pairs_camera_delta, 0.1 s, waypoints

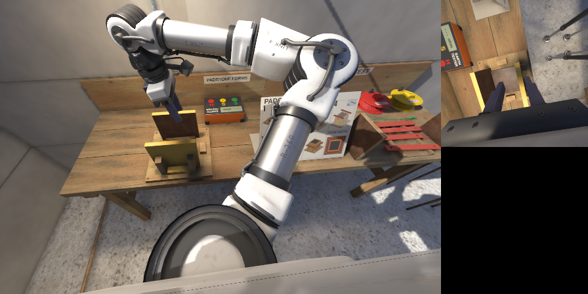R -132 -106 493, 20 57 79, 10 79 -60, 41. Base. Camera 648, 0 -60 -80

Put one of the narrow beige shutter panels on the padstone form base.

position x=+1 y=+1 z=+0 rotation rx=-0.1 ry=-0.1 rz=-0.1 | base forward=+2 left=-12 turn_left=-0.1
